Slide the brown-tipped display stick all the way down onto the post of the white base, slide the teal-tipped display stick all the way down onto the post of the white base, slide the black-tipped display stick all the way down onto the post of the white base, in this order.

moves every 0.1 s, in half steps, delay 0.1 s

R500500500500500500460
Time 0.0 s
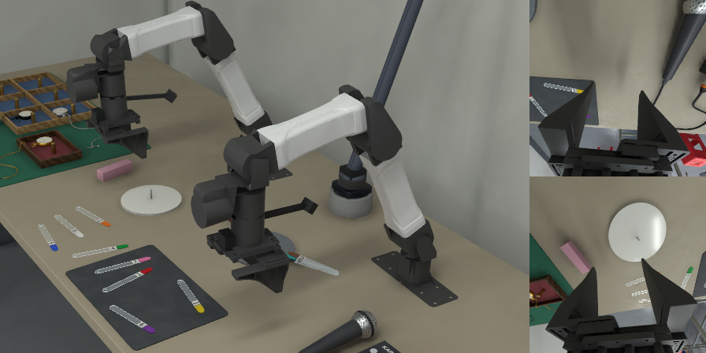C527 R431722706502600500551499414075 L507725581500600501552501415075

R514498487498490501460
R534492468493476504460
R559490450490460506500
R585484432488446505500
R596476420483438508464
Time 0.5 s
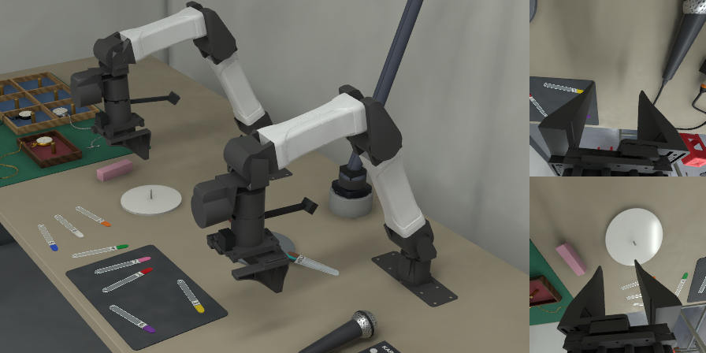C527 R434723704503600500556498417053 L507725581500600501552501415075

R599476417483438508500
R600484421484440506500
R599492425486440505500
R596498426487440503500
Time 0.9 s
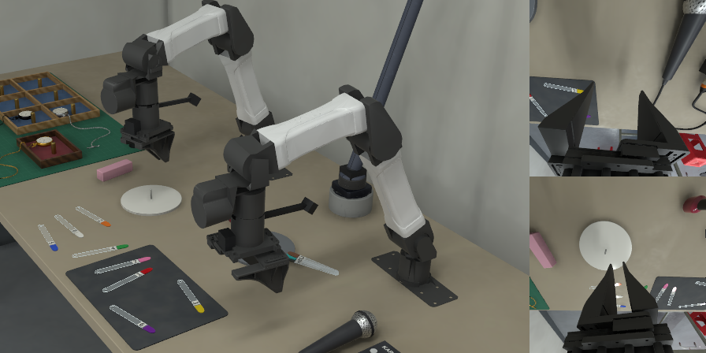C527 R450721692502600496579496439017 L507725581500600501552501415075

R596500428486440505500
R595502422486440505500
R593506415487440503500
R595508409487440503500
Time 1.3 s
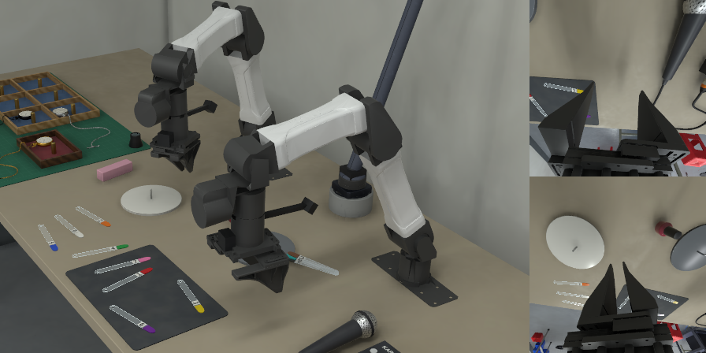C527 R464722682503600494593495463017 L507725581500600501552501415075

R594508411487440501500
R594510411487440501500
R593512409487438501500
R595518409489438501500
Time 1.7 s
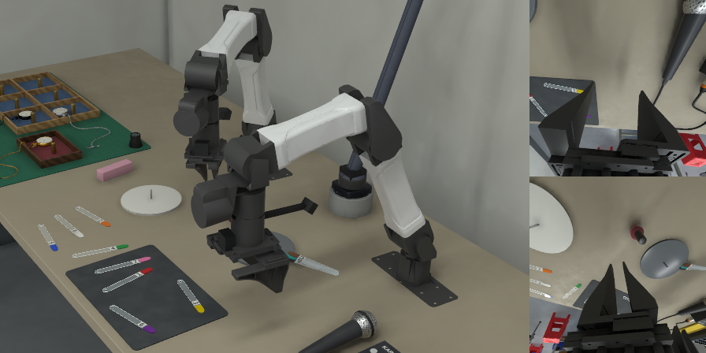C527 R477723673504599491599495487017 L507725581500600501552501415075

R597520410489438501500
R599524410489438501500
R600526411489436501500
R600528413490436499500
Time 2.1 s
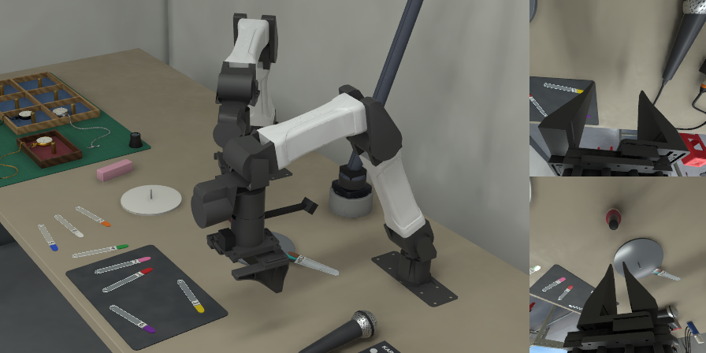C527 R493725660506599488598497519017 L507725581500600501552501415075

R599528415492436500500
R599532417492436500500
R598538419492434500500
R600546421492434500500
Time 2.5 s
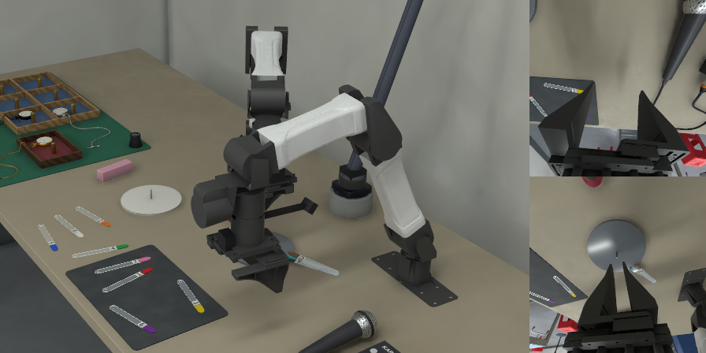C527 R505727651508599486591499543017 L507725581500600501552501415075

R602552422492434500500
R602560420491434502500
R603568418489434501500
R594572426490440499500
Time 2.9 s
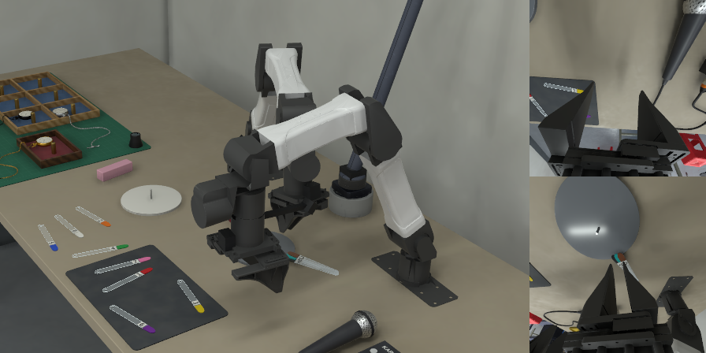C527 R520733639511598485573502569017 L507725581500600501552501415075

R581570437492448500500
R558558453494462498500
R537542469496476499500
R522526481
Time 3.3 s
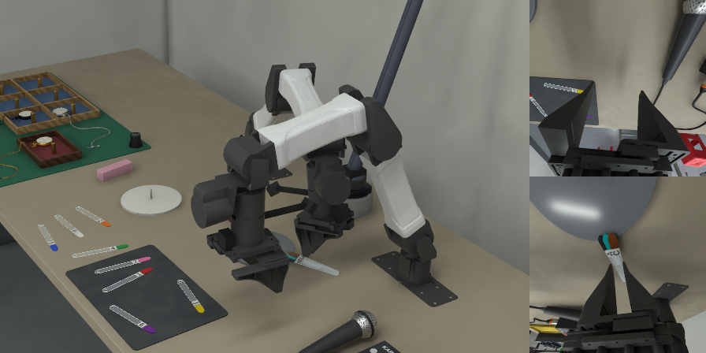C527 R531741632514598485557504582017 L507725581500600501552501415075

R513514489
hold
R508510492499494498500
hold
R508508494501496498500
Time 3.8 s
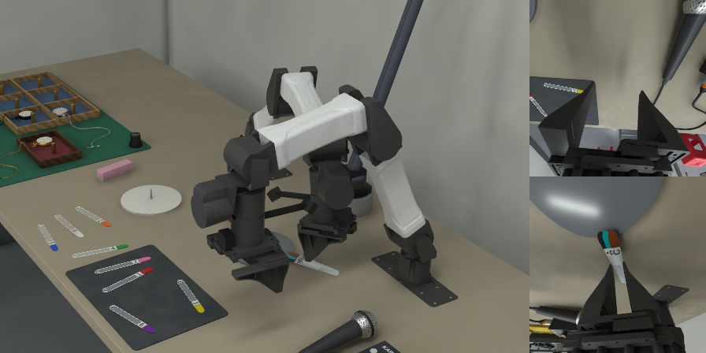C527 R532743631514598485553505584017 L507725581500600501552501415075

hold
hold
R511522499503502497500
R512536503507506496500
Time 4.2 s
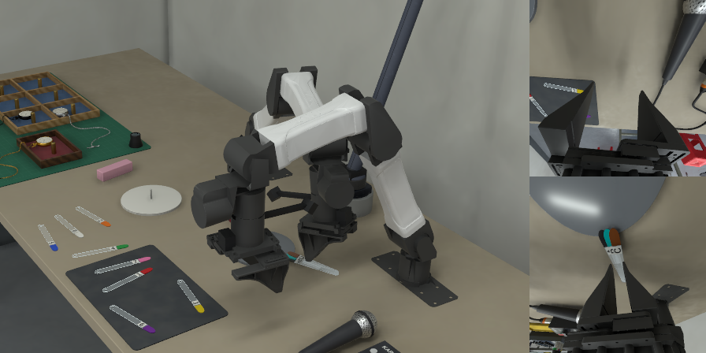C527 R532742631515598484553506585017 L507725581500600501552501415075

R511544505510506494500
R509550506
R507548504509502496500
hold
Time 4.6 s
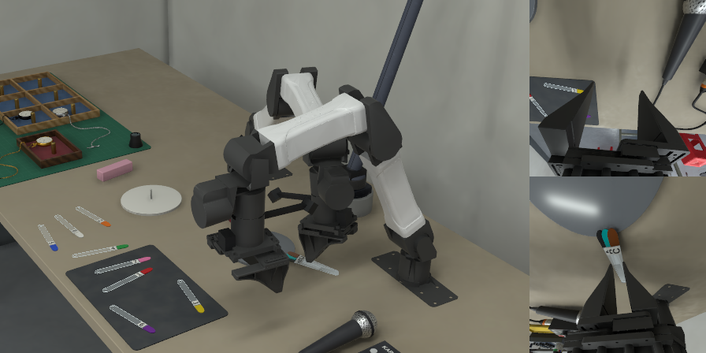C527 R532743631515598485554504584017 L507725581500600501552501415075

hold
R505532503507502498500
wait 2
R505532503507502498483
hold
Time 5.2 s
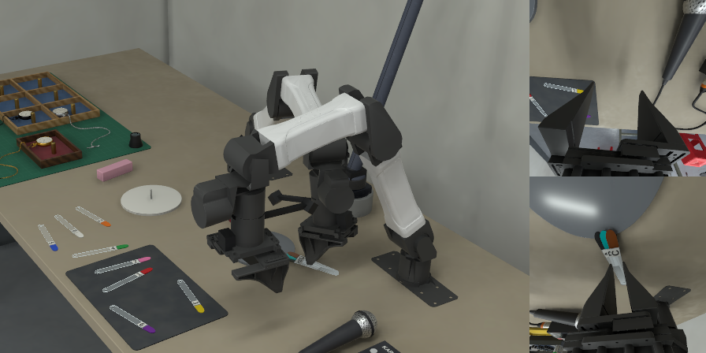C527 R533745631516598486554503584015 L507725581500600501552501415075

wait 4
R505494497499500498500
R506462491492498498500
R507450489488500497500
R507444489
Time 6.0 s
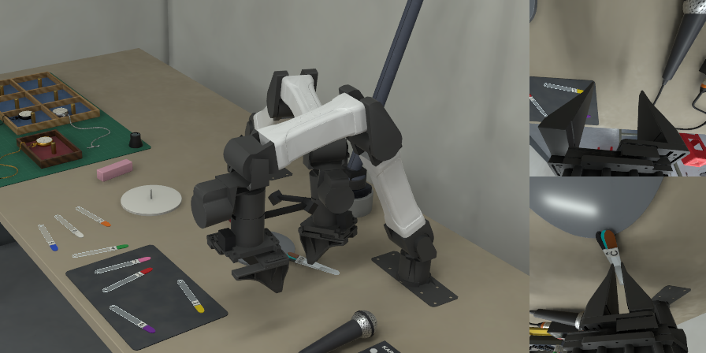C527 R533745631516598486555503584012 L507725581500600501552501415075

R506446491488502497500
hold
hold
hold
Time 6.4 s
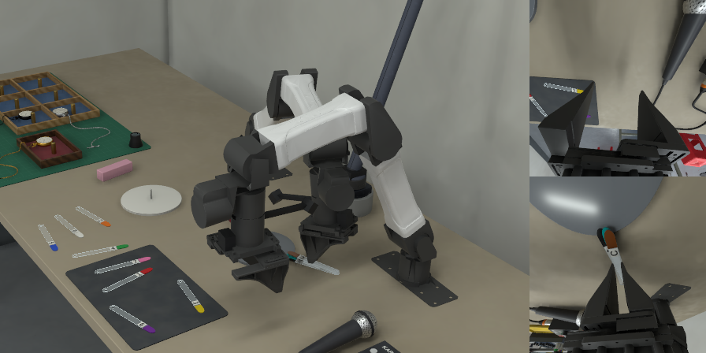C527 R533743630516598485554504584012 L507725581500600501552501415075

R492454508496506499500
R476450520499510502500
R459432530498514501500
R442416540494516500500
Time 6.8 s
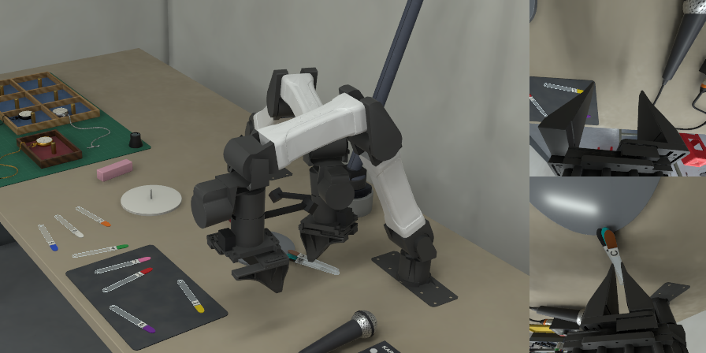C527 R532743630516598485555504583012 L507725581500600501552501415075

R419408555490516497500
R402404565488516497500
R390410572486518496500
R384422579486516496500
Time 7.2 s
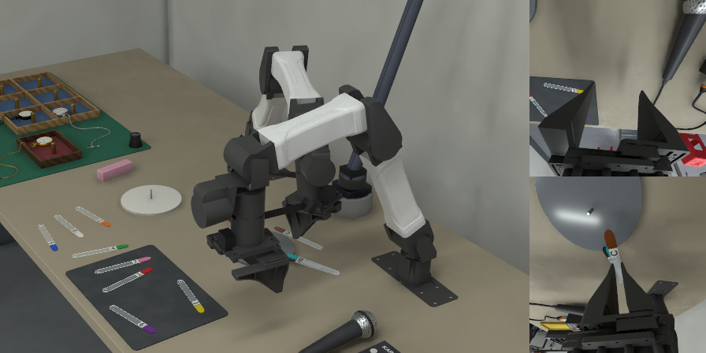C527 R522733640514598485561503579012 L507725581500600501552501415075

R382436586488514497500
R378450592492514498500
R378462592492514498500
R379472588492512498500
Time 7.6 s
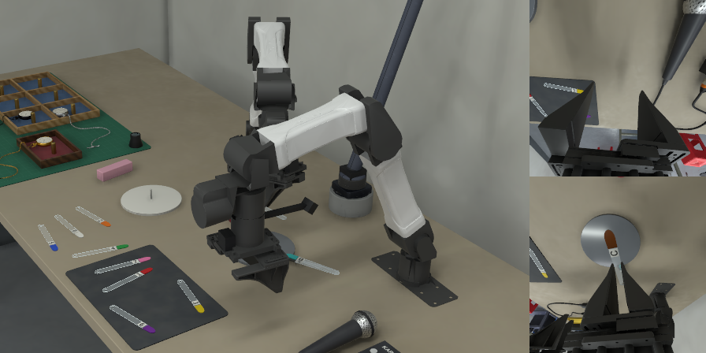C527 R504725653513597481569505572012 L507725581500600501552501415075

R379480588492512500500
R379484590492510500500
R380488592492510500500
R381492595489510501500
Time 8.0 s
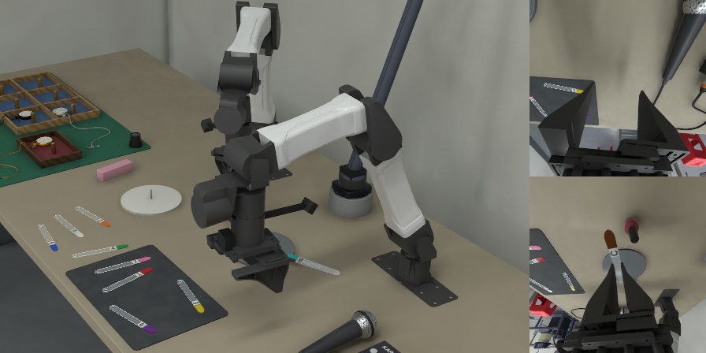C527 R487723666511597480575505565012 L507725581500600501552501415075

R383498595489510501500
R383502597489510501500
R382506593489508503500
R379514588489508503500
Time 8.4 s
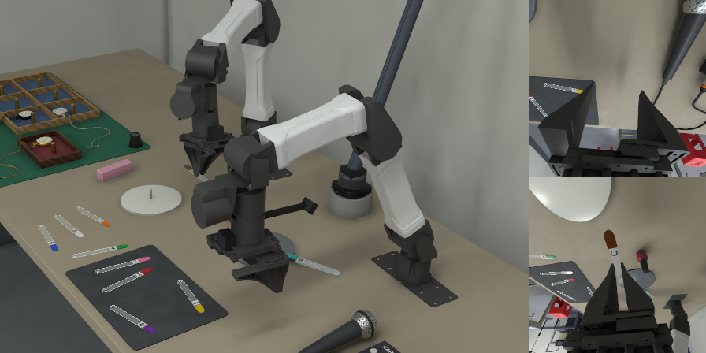C527 R467723683508597478583506556012 L507725581500600501552501415075

R380532584493508502500
R381548580494510500500
R382562578496512501500
R389574574496514499500
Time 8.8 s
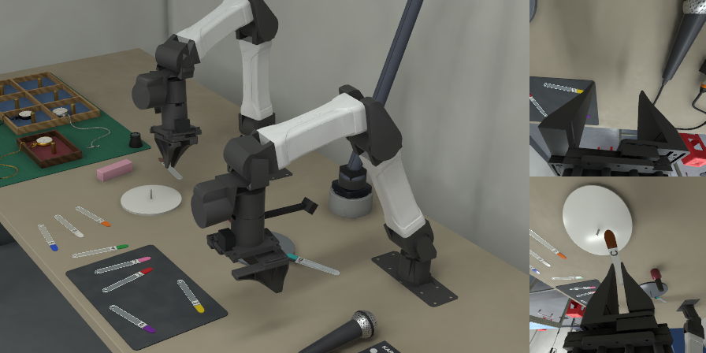C527 R449727697504597476588508547012 L507725581500600501552501415075

R406582566499514496500
R429578556499512496500
R457558538499506496500
R480540521499502496500
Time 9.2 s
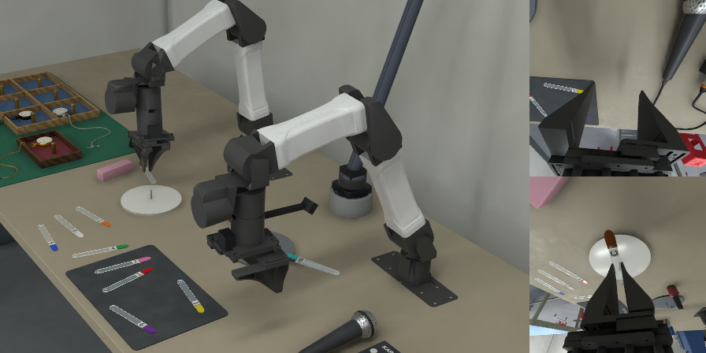C527 R435736708503597476592506538012 L507725581500600501552501415075

R494524509
R502518501497498495500
hold
R504516499499496496500
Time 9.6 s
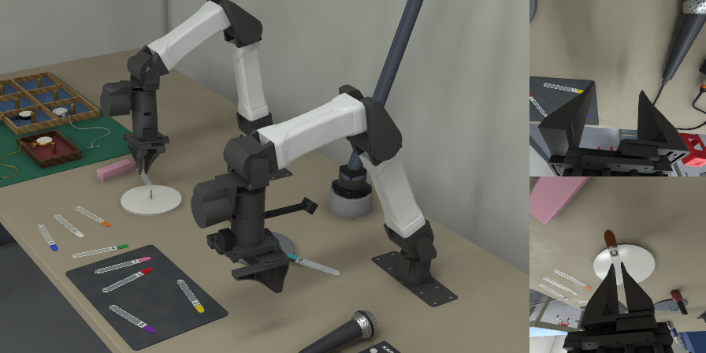C527 R434738710503597476593506537012 L507725581500600501552501415075

R504516501499498496500
R504518501
hold
R504518501499498496500
R504516501
R504516499499500496500
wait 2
R509518498500498494500
R512522495500496492500
hold
R509522496501496490500
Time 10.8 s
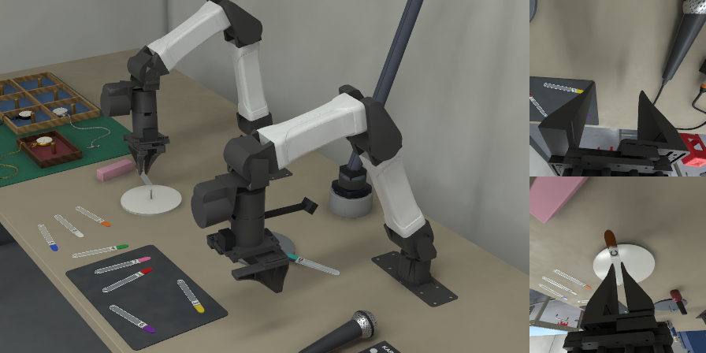C527 R434738709503597476592506538012 L507725581500600501552501415075

R509520498500498492500
R506516500500500492500
R507512498500498494500
R505512497
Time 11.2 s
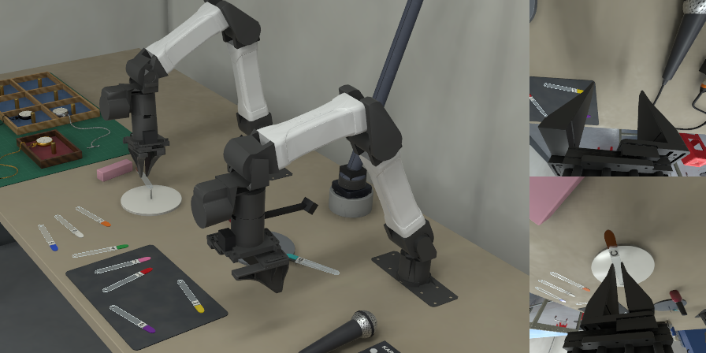C527 R434740709505597476592504538012 L507725581500600501552501415075

hold
hold
R505512497499494496500
hold
R503512497
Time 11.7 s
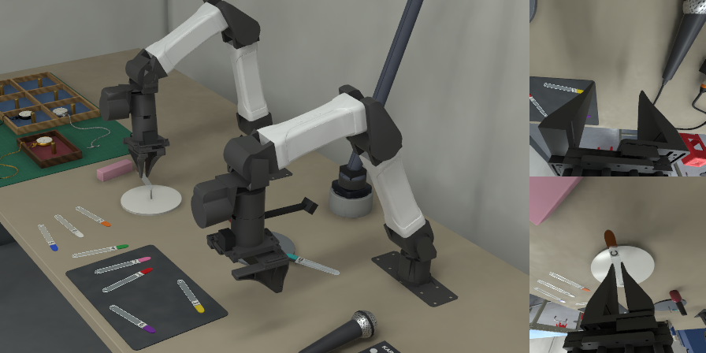C527 R434740709506597476592504538012 L507725581500600501552501415075

R504514499
R504520501502496494500
R506524502502498492500
R506528502505498491500
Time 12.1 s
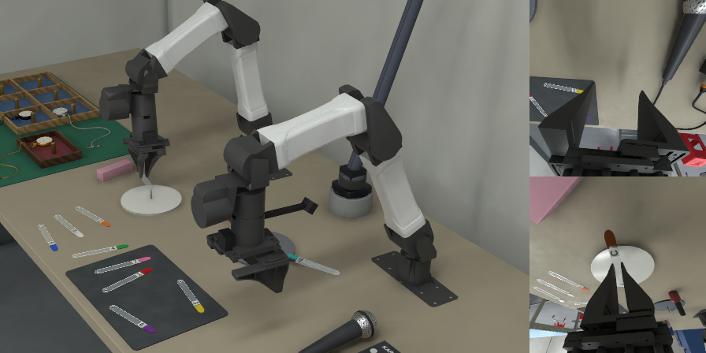C527 R434740709506597476592504539012 L507725581500600501552501415075

R506526500
R504522499502496492500
hold
hold
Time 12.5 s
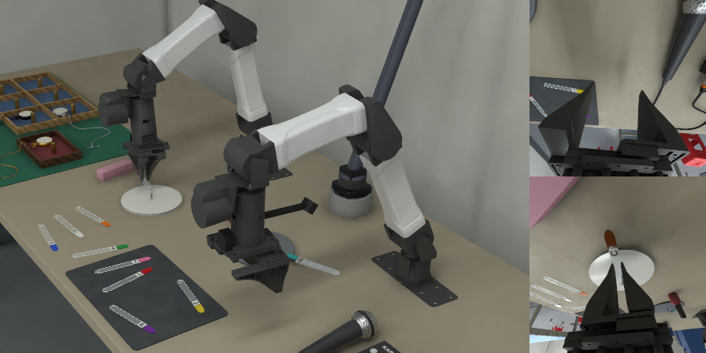C527 R435742709508597478592501540012 L507725581500600501552501415075

R502510499501498496500
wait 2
R498524499502502501500
R494538500503506505500
R495548503
R500554506505506503500
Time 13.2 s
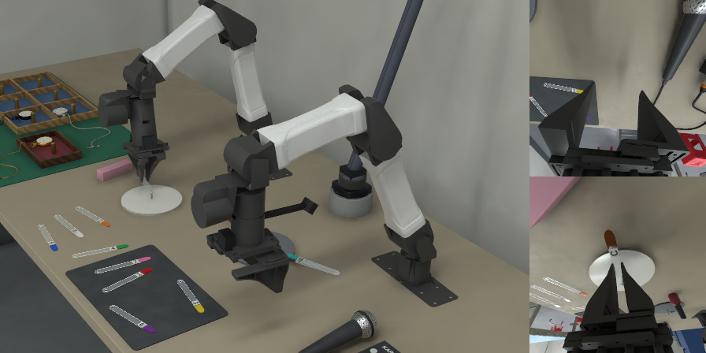C527 R434743709508597478592502540012 L507725581500600501552501415075

R503542505
R505530505
R505522503504502499500
hold
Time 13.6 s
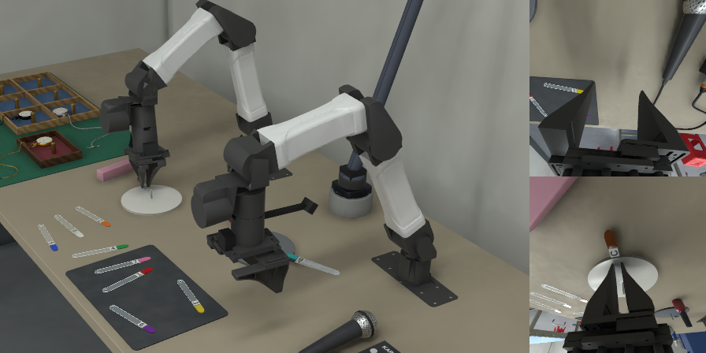C527 R435747709507597478592502538012 L507725581500600501552501415075

hold
R505522503504500499510
R505522503504500499505
hold
hold
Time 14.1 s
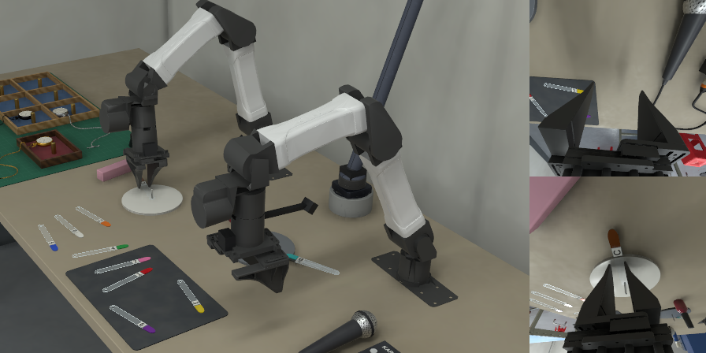C527 R434747709506597478592503538022 L507725581500600501552501415075

R507518506
R501498502499500502500
R498472499496500507500
R514450493498500506500
R535428485501498502500
R564410461501496502500
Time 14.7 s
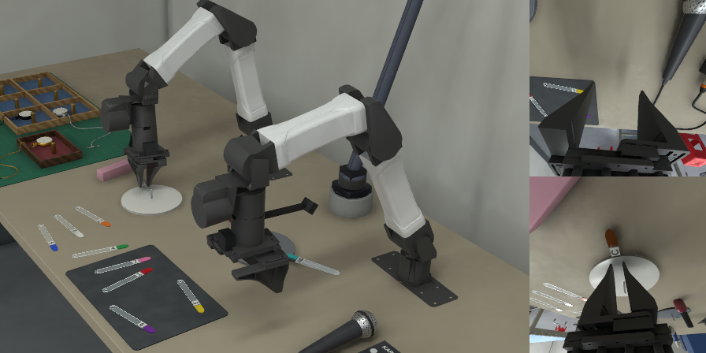C527 R434746709505597478592504538017 L507725581500600501552501415075

R587402436502492501500
R603406418501488502500
R614420415501488502500
R617446418504488499500
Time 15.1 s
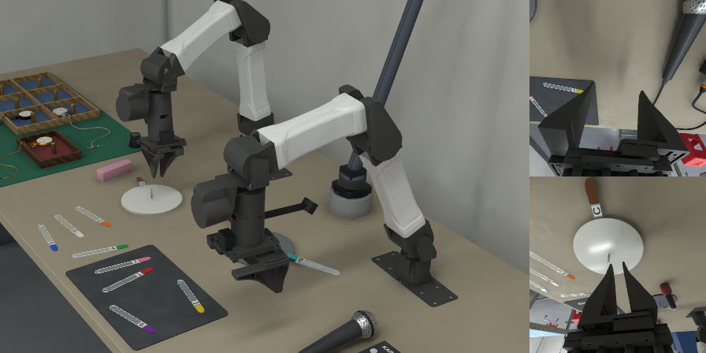C527 R444735701505597478590505544017 L507725581500600501552501415075

R619466420509488498500
R620472416509488498500
R621470412506488502500
R620472408504488501500
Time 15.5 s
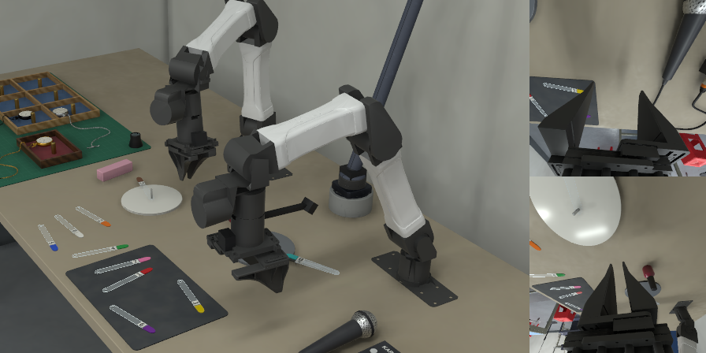C527 R464729686509597480583504555017 L507725581500600501552501415075

R619478410506486502500
R619488412506486502500
R619494412508486502500
R623504411508484502500
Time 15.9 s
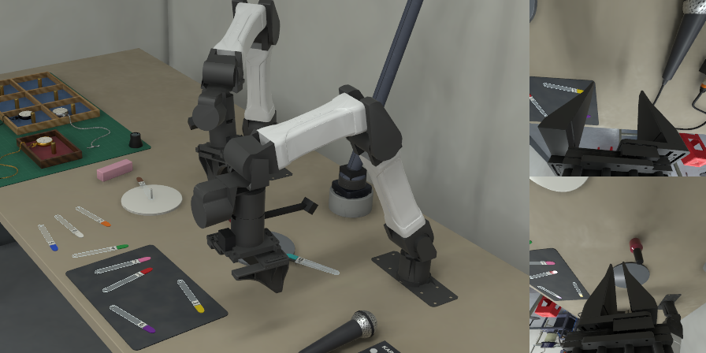C527 R482725671511597480576505565017 L507725581500600501552501415075

R623510411508484502500
R622518408506482502500
R617524409505482503500
R615532411505482503500
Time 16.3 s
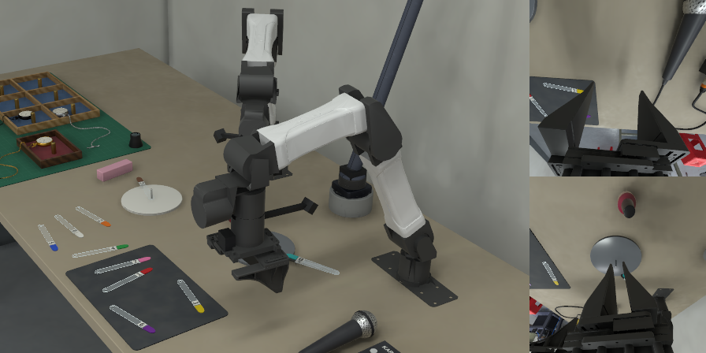C527 R500726657513597482568505573017 L507725581500600501552501415075

R615540413505480503500
R613552417507480504500
R609564419507480504500
R598576427507478506500
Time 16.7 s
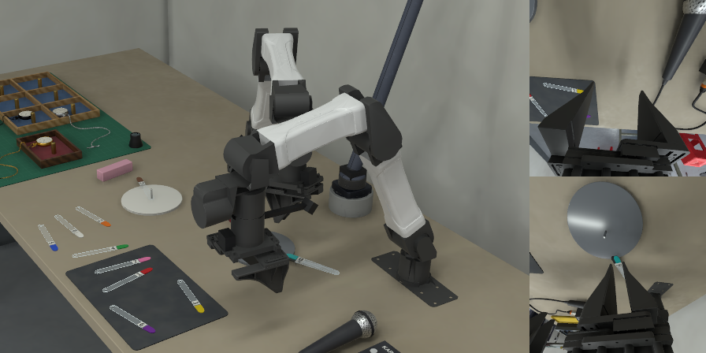C527 R515729645514597482560506580017 L507725581500600501552501415075

R583582437507478506500
R560576454507482506500
R542564468505486505500
R524546481
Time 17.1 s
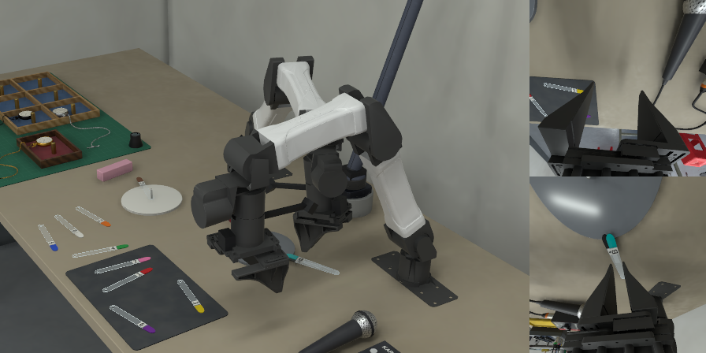C527 R530740633516598484551506586017 L507725581500600501552501415075

R510530492
hold
R502512494
R501512496
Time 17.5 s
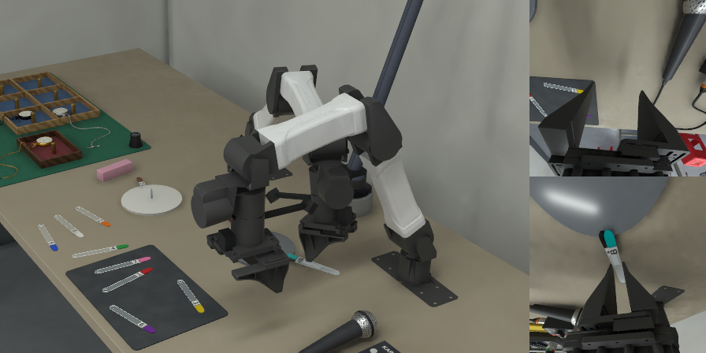C527 R532743631515598486549505587017 L507725581500600501552501415075

R502512499503498503500
hold
R499516502505496503500
hold
